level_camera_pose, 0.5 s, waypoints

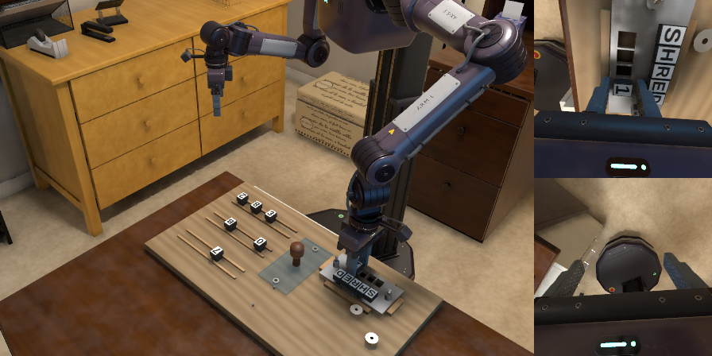R -140 764 1404, 0 100 0, -1 0 100, 110. L 205 845 814, 0 100 0, -69 0 -73, 35. Base. Camera 1656, 0 60 80, 100 -1 0
R465691601500600500499500600110 L551711454500600500431500427035 B500500500

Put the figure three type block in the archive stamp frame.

R465691601500600500498500600110 L549703456500600500422500437033 B500501500
